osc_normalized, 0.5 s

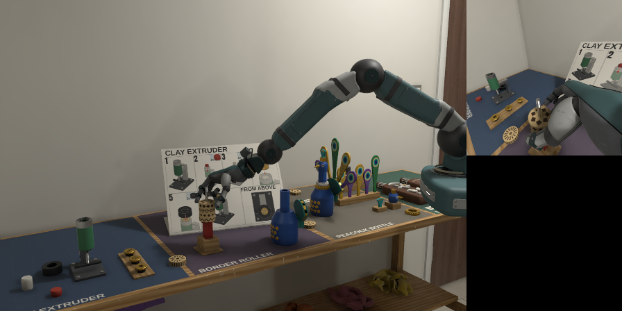R 784 220 952, 34 62 -71, 88 -48 0, 45, tips 15 6 124, 15 88 125, 6 43 73. Base. Camera 431 1407 1328, 22 -96 -19, -98 -22 -2

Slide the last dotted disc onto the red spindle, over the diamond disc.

[-0.194, -0.303, 0.098, -0.078, 0.007, -0.034, 0.07, 0.000, 0.000, 0.000, 0.000, 0.000, 0.000, 0.000, 0.000, 0.000, 0.000, 0.000, 0.000]
